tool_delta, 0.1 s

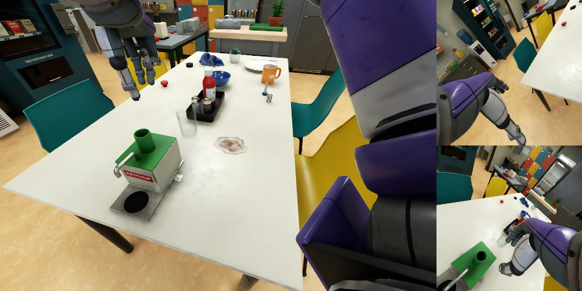R -143 124 297, 0 100 0, -2 0 100, 48, tips 15 15 124, 24 78 125, 6 78 125, -10 40 66. L -431 123 23, 0 100 0, 67 0 -74, 96, tips 15 12 123, 21 -106 124, 4 -106 125, -13 -107 122. Base. Head -42 43. Camera 400, 0 68 73, 100 0 0

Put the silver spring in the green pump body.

R499500500500500500501t500499500i500500500m500500500r500500500 L500501500500500500500 B466477515
